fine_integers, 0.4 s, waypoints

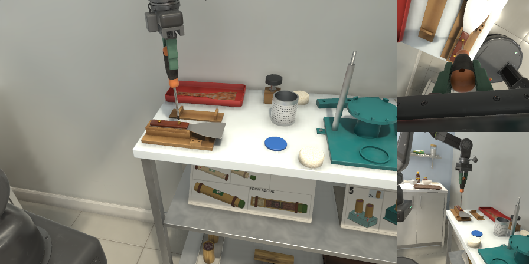R 528 -113 226, 0 0 -100, -76 -65 0, 31. Base. Camera -61 -446 492, 74 34 -58, 39 -92 -5
52840,-11330,22596,28525,-13120,53,3089,0,0,0

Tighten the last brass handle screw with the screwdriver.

52708,-11543,22553,31400,1267,35,2143,-17,1,-1
